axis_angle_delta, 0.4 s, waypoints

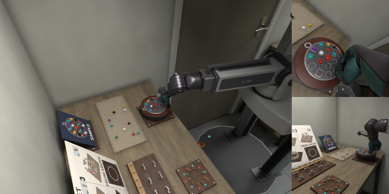R 575 -143 59, -1 8 -100, 6 -99 -8, 0, tips 18 37 103, 19 58 104, 7 33 75, -8 29 68, -17 31 61. Base. Camera 882 548 828, -21 -69 -69, -96 29 0

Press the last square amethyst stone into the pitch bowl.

position: -0.1 0.1 -1.3; rotation: -0.53 -0.85 0.08 0.2; thumb: 0.0 0.1 -0.1; index: 0.1 -0.4 -0.2; middle: 0.0 0.0 0.1; ring: 0.0 0.0 -0.2; little: 0.1 0.0 0.1
base: 0.0 0.0 0.0
